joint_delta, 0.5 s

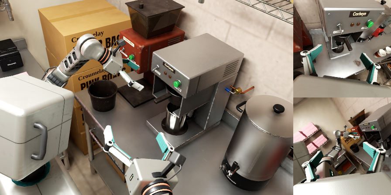R joints 76 52 -7 142 -95 72 37, 297 -118 558, 35 93 -7, 85 -35 -38, 144. L joints 73 46 -29 118 -146 115 -11, 588 246 388, 69 -38 -62, -48 -88 0, 138. Torso joints 331. Camera 17 -486 1092, 49 57 -66, 80 -60 6

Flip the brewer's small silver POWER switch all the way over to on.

R497500501501500499499501 L533470448427499449497424 T501
